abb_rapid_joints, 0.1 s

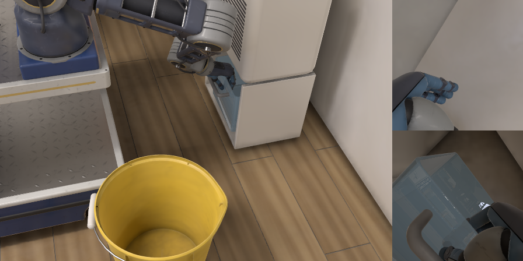R joints 16 106 41 96 8 -69 -50, 672 31 133, 21 0 -98, 98 0 21, 0, tips 13 31 104, 17 41 104, 5 42 104, -11 42 103. L joints 4 1 -1 140 -32 -47 110, 666 66 768, 56 -82 -11, -81 -57 9, 81, tips 13 10 103, 18 -89 104, 3 -89 105, -11 -90 102. Torso joints 114. Camera 223 -1080 1153, 22 66 -72, 96 -28 3
T_ROB_R: MoveAbsJ [15.7,105.7,41.3,96.3,8.2,-68.7,-50.0], vmax, fine, tool0;
T_ROB_R: g_MoveTo 0.0;
T_ROB_R: Set_thumb [12.6,30.5,103.7];
T_ROB_R: Set_index [17.0,41.1,104.4];
T_ROB_R: Set_middle [5.1,41.9,104.1];
T_ROB_R: Set_ring [-10.6,41.9,103.1];
T_ROB_L: MoveAbsJ [3.8,1.2,-1.4,140.4,-32.2,-47.5,109.8], vmax, fine, tool0;
T_ROB_L: g_MoveTo 80.6;
T_ROB_L: Set_thumb [12.6,10.3,103.3];
T_ROB_L: Set_index [17.8,-89.0,104.3];
T_ROB_L: Set_middle [3.3,-89.5,105.3];
T_ROB_L: Set_ring [-10.6,-90.1,102.1];
Set_torso [114.0];

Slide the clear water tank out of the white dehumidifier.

T_ROB_R: MoveAbsJ [15.7,105.6,41.4,96.5,8.3,-69.0,-50.0], vmax, fine, tool0;
T_ROB_R: Set_thumb [16.5,58.8,88.8];
T_ROB_R: Set_index [16.2,23.7,94.3];
T_ROB_R: Set_middle [4.4,34.8,99.9];
T_ROB_R: Set_ring [-9.1,34.7,99.6];
